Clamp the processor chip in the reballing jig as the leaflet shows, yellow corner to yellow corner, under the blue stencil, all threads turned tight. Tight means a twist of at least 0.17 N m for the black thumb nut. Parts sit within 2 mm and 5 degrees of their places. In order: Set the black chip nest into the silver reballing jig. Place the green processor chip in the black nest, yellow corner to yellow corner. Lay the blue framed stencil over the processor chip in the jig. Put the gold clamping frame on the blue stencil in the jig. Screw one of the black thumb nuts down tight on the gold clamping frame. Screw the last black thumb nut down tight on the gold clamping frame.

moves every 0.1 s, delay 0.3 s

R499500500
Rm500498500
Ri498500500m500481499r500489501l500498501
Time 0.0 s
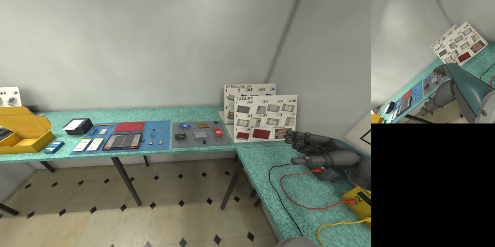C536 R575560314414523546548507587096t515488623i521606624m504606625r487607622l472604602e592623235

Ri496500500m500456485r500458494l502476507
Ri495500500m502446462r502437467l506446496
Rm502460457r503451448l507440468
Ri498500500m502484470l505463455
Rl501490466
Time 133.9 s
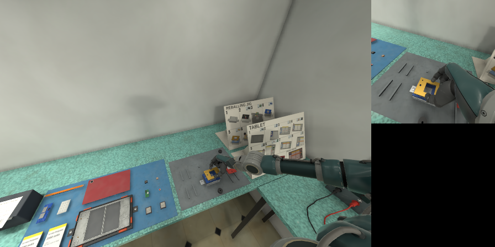C536 R540644350456589488471499596022t515520624i516569625m506545562r489543556l478542551e618559284

R498500498
hold
hold
hold
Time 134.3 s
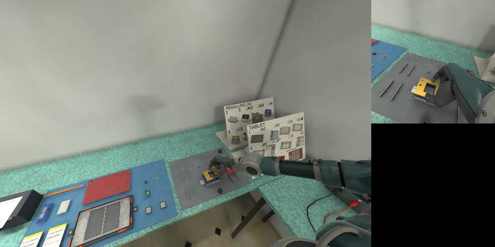C536 R539645349455588488471499596022t515520624i516569625m506545562r489543556l478542551e618559284

hold
hold
hold
R497500497
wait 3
R498500498
R498501498
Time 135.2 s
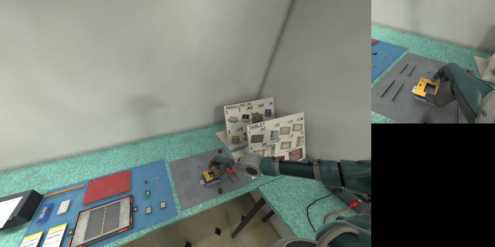C536 R539645349455588488471499596022t515520624i516569625m506545562r489543556l478542551e618559284

R498502498
R499502498
R499502498
R498503498
R498502498
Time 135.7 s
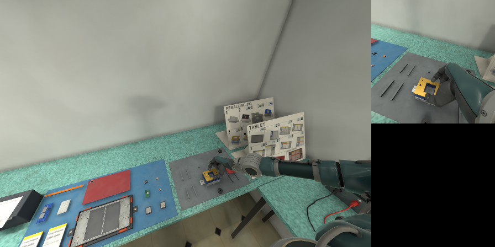C536 R539646349455588488471499596022t516520624i516569625m506545562r489543556l478542551e617560285

R498501498
R498501498
hold
hold
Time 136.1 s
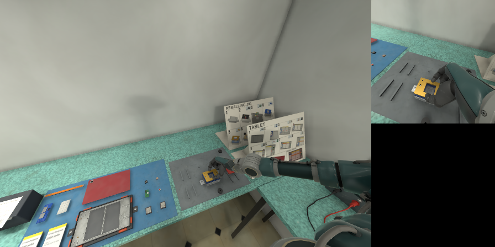C536 R539647349455588488471499596022t516520624i516569625m506545562r489543556l478542551e617560285

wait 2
R499500497
hold
R499501497
hold
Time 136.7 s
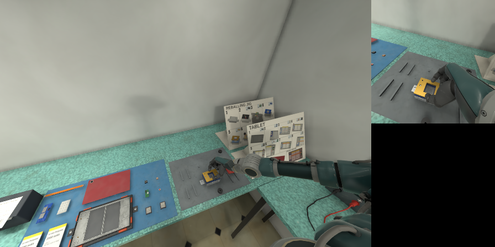C536 R539647349455588488471499596022t516520624i516569625m506545562r489543556l478542551e617560285

R498501498
R498501498
R499502498
R499502498
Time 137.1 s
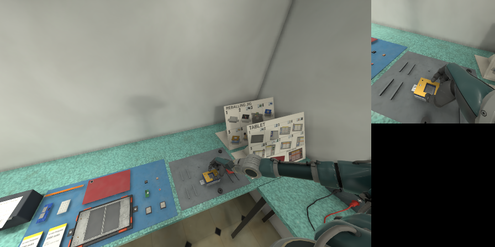C536 R539647349455588488471499596022t516520624i516569625m506545562r489543556l478542551e617560285

R498502498
R498502498
hold
R498501498
